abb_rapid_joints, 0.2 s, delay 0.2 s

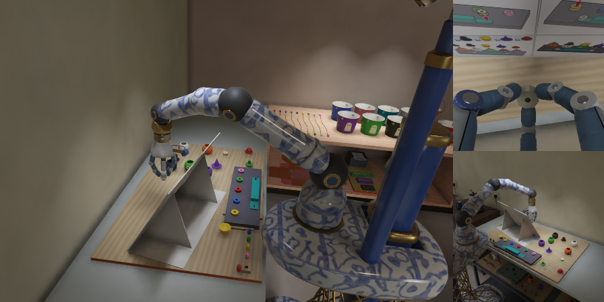R joints -2 53 -34 71 30 64 -83, 616 -160 130, 1 0 -100, 66 75 1, 20, tips 0 -18 146, 15 9 146, -16 9 146. Torso joints 555. Base. Camera 289 825 787, 8 -88 -47, -99 -12 6
MoveAbsJ [-2.4,53.3,-34.0,70.7,30.3,64.3,-82.6], vmax, fine, tool0;
g_MoveTo 19.7;
Set_thumb [0.0,-17.8,146.1];
Set_index [14.5,8.8,146.3];
Set_middle [-16.2,9.3,145.7];
Set_torso [555.4];
Set_base [0.0,0.0,0.0];

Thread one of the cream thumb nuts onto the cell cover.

MoveAbsJ [7.9,51.5,-33.8,67.7,28.7,68.6,-93.0], vmax, fine, tool0;
g_MoveTo 5.0;
Set_thumb [0.0,-9.8,142.8];
Set_index [5.5,0.8,141.3];
Set_middle [-7.5,4.1,141.5];
Set_base [-0.1,0.2,0.0];
